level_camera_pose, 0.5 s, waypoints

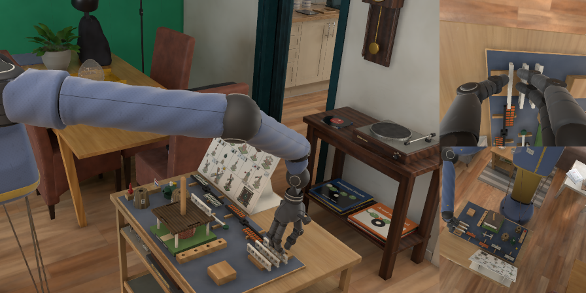R 257 1041 1366, -8 99 -6, -84 -10 -54, 14, tips 0 -19 176, 15 17 178, -15 17 178. Base. Camera 1126, 2 44 90, 100 -4 0
R564760592492599494416490446014t500500500i500500500m500500500 B500500500

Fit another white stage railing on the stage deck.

R565767592491599494416489447014t500501500
